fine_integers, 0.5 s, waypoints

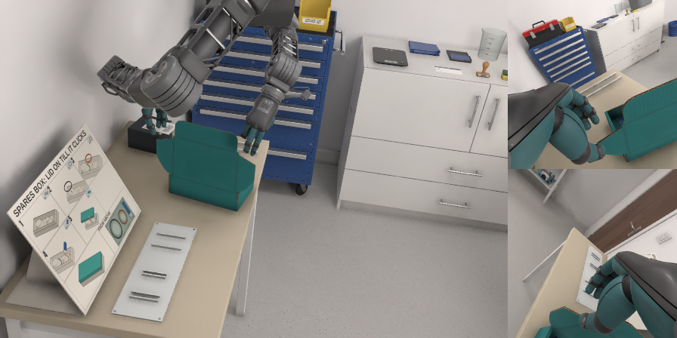R -8 195 231, 22 -11 -97, 53 85 2, 31, tips 15 24 124, 23 70 126, 6 70 125, -10 40 66. L 243 47 221, -22 14 -96, 51 86 1, 31, tips 15 -24 125, 24 -70 125, 6 -70 125, -10 -41 66. Base. Camera 351 1560 1017, -22 -83 -52, -97 21 9
-811,19514,23130,8004,27871,-707,3092,1529,2382,12435,2341,6962,12574,630,6986,12503,-980,4019,6581,24255,4740,22112,-7603,-27821,-1110,3076,1480,-2419,12456,2415,-7003,12531,593,-6986,12532,-990,-4070,6576,0,0,0

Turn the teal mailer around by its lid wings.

-681,19409,22513,7923,27947,-858,2760,1529,2732,12385,2342,6663,12524,630,6894,12456,-979,4018,6591,23959,4594,21693,-7666,-27811,-1097,2887,1485,-2510,12457,2414,-6906,12529,591,-6992,12528,-992,-4070,6585,0,-14,0
